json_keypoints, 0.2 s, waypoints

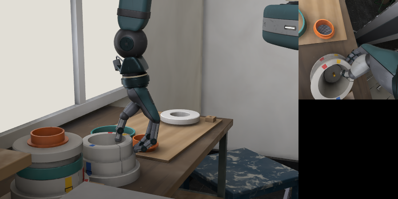R 440 -114 83, 50 7 -86, -86 -4 -51, 34, tips 15 23 125, 21 72 126, 4 71 125. Base. Camera 471 835 404, -8 -97 -22, -100 8 0
{"arm": {"points": [379.9, -122.8, 186.4, 463.7, -113.3, 96.8, 417.1, -115.4, 69.4], "thumb": [14.8, 22.6, 124.5], "index": [20.9, 72.0, 125.5], "middle": [4.0, 71.3, 125.4]}, "base": [0.0, 0.0, 0.000]}

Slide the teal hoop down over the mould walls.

{"arm": {"points": [379.9, -123.5, 187.4, 465.3, -113.6, 98.8, 415.4, -116.0, 69.4], "thumb": [14.9, 19.2, 124.5], "index": [20.9, 74.7, 125.5], "middle": [4.0, 74.2, 125.4]}}
